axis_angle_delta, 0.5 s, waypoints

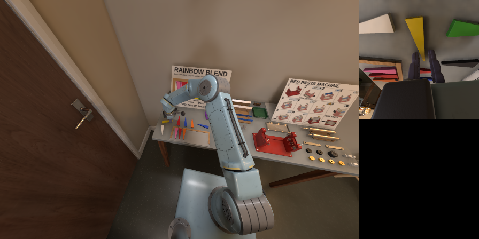R 502 377 19, 0 0 -100, 93 37 0, 18. Camera 12 200 725, 58 13 -80, 22 -98 0

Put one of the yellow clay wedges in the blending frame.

position: 0.3 0.1 -0.5
